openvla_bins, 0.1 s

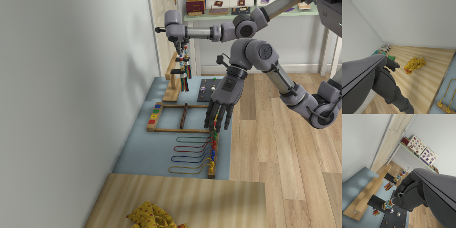R 42 -317 1577, 12 81 57, 24 -58 78, 3, tips 14 36 124, 21 51 124, 5 57 125, -12 43 56, -28 40 51. L 154 10 1002, 2 82 57, 62 -46 64, 96, tips 15 12 123, 26 -105 124, 5 -106 125, -16 -106 122, -40 -102 103. Base. Camera 934, -11 -81 -58

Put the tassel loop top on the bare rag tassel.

128 128 128 128 135 133 0 128 128 128 128 128 128 128 128 128 128 128 128 128 128 128 128 128 128 128 128 128 255 128 128 128 128 128 128 128 128 128 128 128 128 128 128 128 128 128 128
